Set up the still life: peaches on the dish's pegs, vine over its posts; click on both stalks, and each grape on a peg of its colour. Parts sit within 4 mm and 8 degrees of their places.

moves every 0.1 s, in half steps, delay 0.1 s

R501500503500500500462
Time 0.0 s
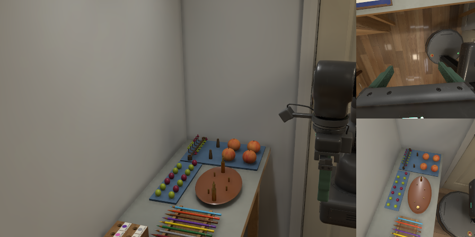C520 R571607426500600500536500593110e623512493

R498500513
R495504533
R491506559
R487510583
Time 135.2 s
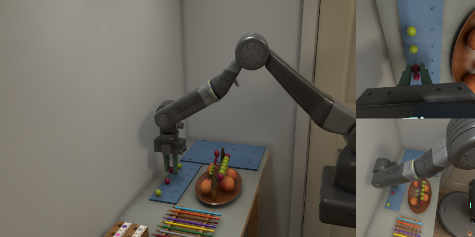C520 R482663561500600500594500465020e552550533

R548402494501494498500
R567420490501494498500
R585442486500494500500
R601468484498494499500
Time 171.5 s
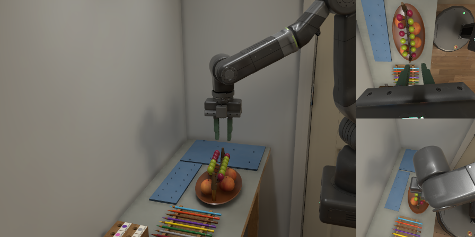C520 R529619525500600500597500475027e605512515

R525498493500502500540
R509500497498500499540
R503500499498500499540
R500500500500500500540
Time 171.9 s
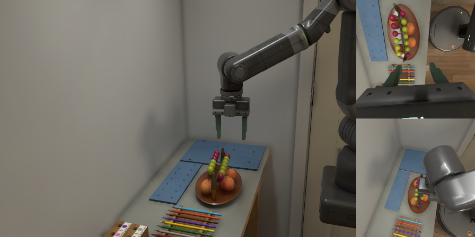C520 R533618524500600500597500475067e611511515

R500498500500500500540
R500498500500500500526
hold
R502500501
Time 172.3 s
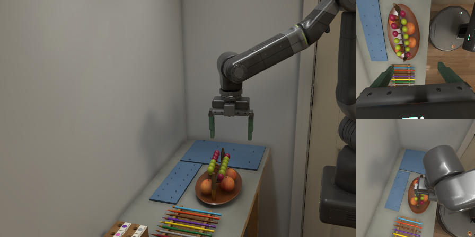C520 R533618524500600500597500475107e611511515

hold
hold
hold
hold
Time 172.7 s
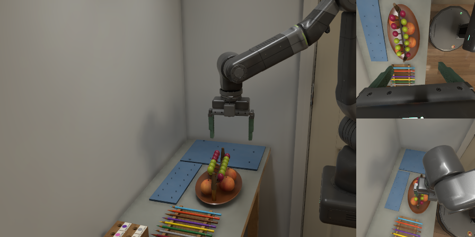C520 R533618524500600500597500475110e611511515

hold
hold
hold
hold
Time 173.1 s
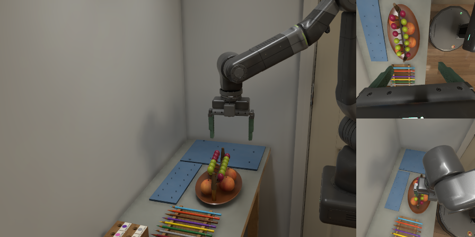C520 R533618524500600500597500475110e611511515

hold
hold
hold
hold
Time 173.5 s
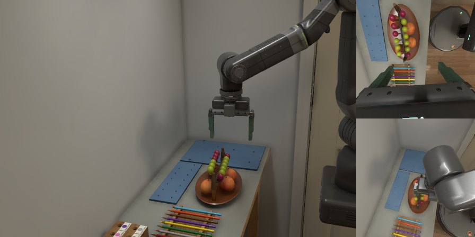C520 R533618524500600500597500475110e611511515

done
